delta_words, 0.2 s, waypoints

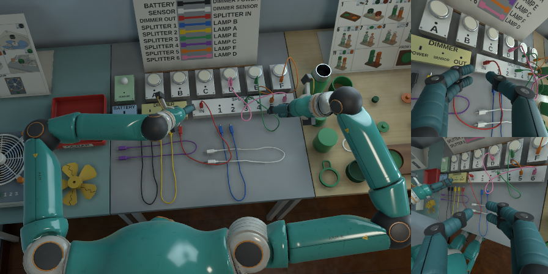R 202 986 474, -50 81 30, 86 44 24, 21, tips 0 -19 146, 12 18 147, -12 19 147. L -73 1137 550, 26 76 59, 90 -41 14, 20, tips 0 19 145, 12 -18 146, -12 -19 147. Base. Camera 1270, 0 93 37, 100 0 0

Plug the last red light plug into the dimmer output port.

Rt500500500i500500500m500501500 L left 1 down 12 near 12 tipaway 9 cw 7 tipleft 13 open 1t500499500m500500500 B500500500
